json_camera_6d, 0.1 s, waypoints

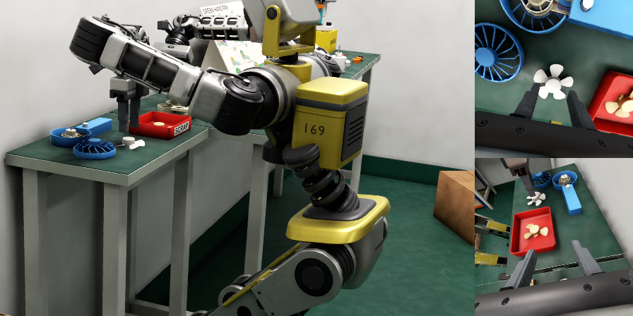R -213 -210 2029, -30 81 -51, -94 -16 30, 60. L -260 -80 1781, -6 96 29, 33 -25 91, 46. Base. Camera 1300, 6 -96 -29
{"right": {"position": [-0.213, -0.210, 2.029], "rotation": [-0.160, -0.571, -0.806, -0.941, -0.158, 0.299], "gripper": 0.060}, "left": {"position": [-0.260, -0.080, 1.781], "rotation": [-0.943, -0.145, 0.300, 0.328, -0.252, 0.910], "gripper": 0.046}, "base": [0.000, 0.000, 0.000]}

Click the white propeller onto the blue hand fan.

{"right": {"position": [-0.213, -0.210, 2.029], "rotation": [-0.166, -0.574, -0.802, -0.941, -0.150, 0.302], "gripper": 0.060}, "left": {"position": [-0.262, -0.067, 1.784], "rotation": [-0.939, -0.150, 0.310, 0.340, -0.248, 0.907], "gripper": 0.046}, "base": [0.000, 0.000, 0.000]}
